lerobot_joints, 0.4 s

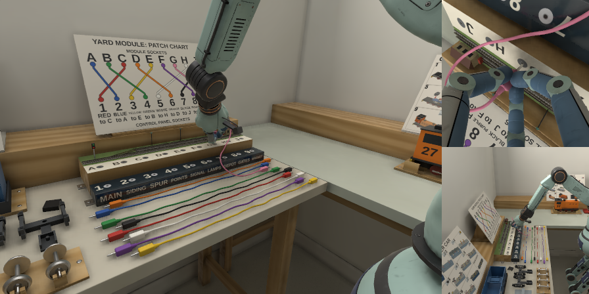R joints -2 37 104 -95 29 12, 599 -97 93, 50 -46 -73, 33 88 -33, 3, tips 0 -12 146, 2 1 142, -12 8 146. Torso joints 271. Base. Camera -39 349 326, 76 -56 -33, -58 -81 4
{"j1.pos": -2.2, "j2.pos": 36.7, "j3.pos": 104.4, "j4.pos": -94.8, "j5.pos": 29.1, "j6.pos": 12.4, "grip.pos": 2, "thumb_x.pos": 0.0, "thumb_y.pos": -12.0, "thumb_z.pos": 145.6, "index_x.pos": 1.8, "index_y.pos": 1.4, "index_z.pos": 142.1, "middle_x.pos": -11.8, "middle_y.pos": 8.3, "middle_z.pos": 145.6, "t1.pos": 271.0, "forward.pos": 0.0, "left.pos": 0.0, "turn_left.pos": 0.0}

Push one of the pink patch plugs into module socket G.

{"j1.pos": -2.1, "j2.pos": 37.8, "j3.pos": 103.2, "j4.pos": -94.7, "j5.pos": 29.0, "j6.pos": 12.2, "grip.pos": 0, "thumb_x.pos": 0.0, "thumb_y.pos": -5.9, "thumb_z.pos": 142.6, "index_x.pos": 1.0, "index_y.pos": 0.3, "index_z.pos": 141.4, "middle_x.pos": -5.7, "middle_y.pos": 1.9, "middle_z.pos": 141.6, "t1.pos": 271.1, "forward.pos": 0.1, "left.pos": 0.0, "turn_left.pos": 0.0}
